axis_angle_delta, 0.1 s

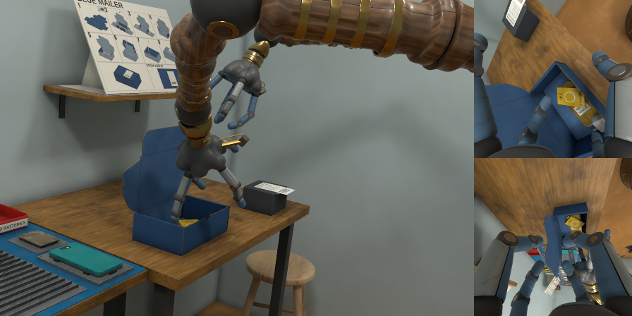R 815 -101 1106, 21 42 -88, -60 77 22, 60, tips 0 -40 179, 39 0 179, 0 40 179, -40 0 179. L 743 47 940, 16 -58 -80, -98 -4 -17, 102, tips 0 106 179, 140 0 161, 0 -15 179, -141 0 161. Base. Camera 54 1140 1309, 47 -85 -21, -86 -50 11

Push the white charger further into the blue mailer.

right position: 0.0 0.0 0.0; thumb: 0.0 0.0 -0.1; index: 0.0 0.0 0.0; middle: 0.0 0.0 0.0; ring: 0.0 0.0 0.0
left position: -1.3 0.1 -0.9; gripper: 10.2; thumb: 0.0 0.0 0.0; index: 0.1 0.0 0.0; middle: 0.0 0.1 0.1; ring: 0.1 0.0 0.0
base: 0.0 0.0 0.0
